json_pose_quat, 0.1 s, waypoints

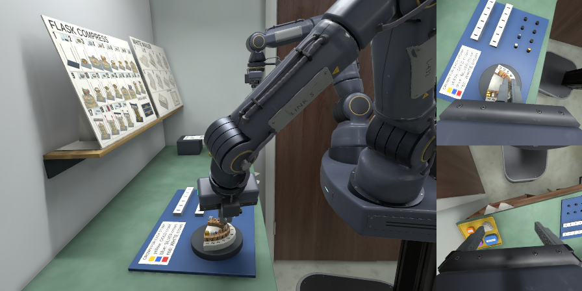R 411 -204 259, 0 0 -100, 0 100 0, 110. L 435 337 71, 17 -47 -87, -94 -35 0, 5. Camera 325 804 368, 24 -93 -27, -97 -23 -5
{"right": {"position": [0.411, -0.204, 0.259], "rotation": [0.001, 0.000, -1.000, 0.000], "gripper": 0.110}, "left": {"position": [0.435, 0.337, 0.071], "rotation": [0.148, 0.795, -0.548, 0.212], "gripper": 0.005}}

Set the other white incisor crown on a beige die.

{"right": {"position": [0.410, -0.205, 0.258]}, "left": {"position": [0.435, 0.338, 0.067], "rotation": [0.148, 0.795, -0.549, 0.211], "gripper": 0.000}}
